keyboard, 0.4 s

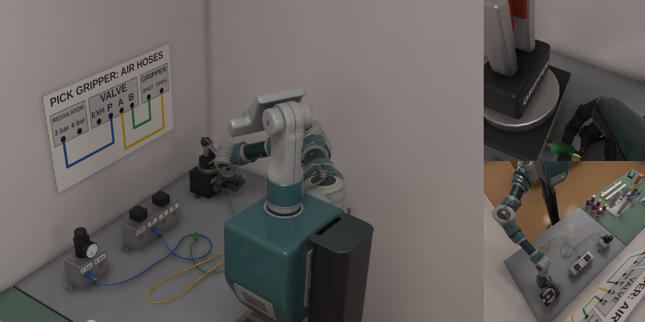R -71 1194 1876, -41 91 8, 59 20 78, 1, tips 17 36 105, 20 59 107, 7 45 63, -10 43 56, -22 42 51. Base. Camera 1224, 0 50 87, 100 0 0

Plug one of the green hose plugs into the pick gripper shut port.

> a14 r2 w5 e4 x1 thumb 2 12 -11 index 3 -13 -12 middle 0 0 1 B 0 0 -0.1
